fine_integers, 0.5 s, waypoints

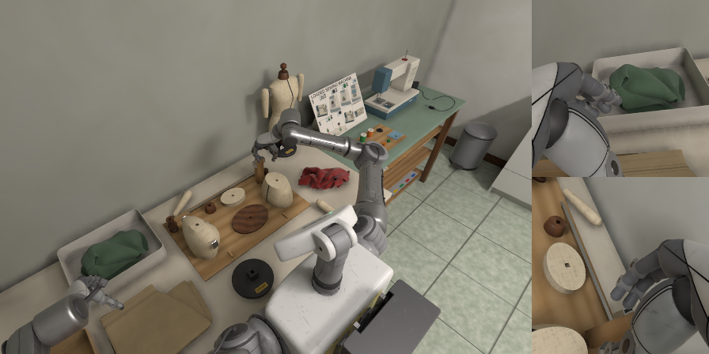R 646 -321 225, 4 -10 -99, 80 60 -3, 46, tips 13 19 134, 26 82 135, 7 82 136, -11 43 72. L 483 421 252, 11 -41 -91, -97 -26 0, 104, tips 9 10 133, 25 -112 135, 6 -113 135, -11 -113 131. Base. Camera -129 322 1063, 56 -46 -69, -66 -75 -3
64608,-32072,22514,13704,27330,-1109,4610,1345,1930,13394,2567,8158,13547,685,8162,13560,-1066,4328,7191,48258,42139,25201,22534,-17233,4973,10370,877,991,13309,2489,-11246,13484,648,-11256,13531,-1135,-11322,13129,0,0,0

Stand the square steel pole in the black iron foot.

78539,-23367,10797,21866,22459,-14,4603,1379,1850,13393,2569,8154,13549,687,8159,13563,-1066,4259,7139,48281,42183,25175,22521,-17229,4976,10370,877,991,13309,2492,-11246,13485,648,-11256,13531,-1139,-11322,13130,1,-2,-1
